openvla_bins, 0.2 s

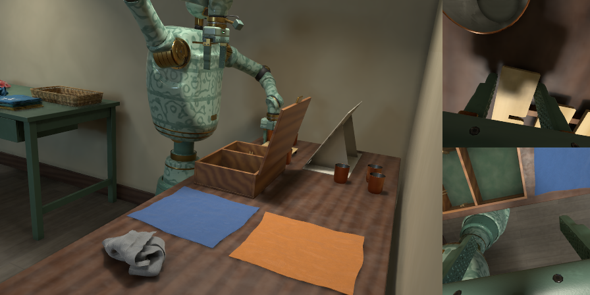R -22 -277 1277, -6 96 28, -40 23 -89, 110. L 252 -24 1938, -6 96 28, 90 17 -40, 50. Base. Camera 516, 7 -96 -28

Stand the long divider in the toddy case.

128 128 128 128 128 128 255 128 128 127 128 128 128 99 128 128 128
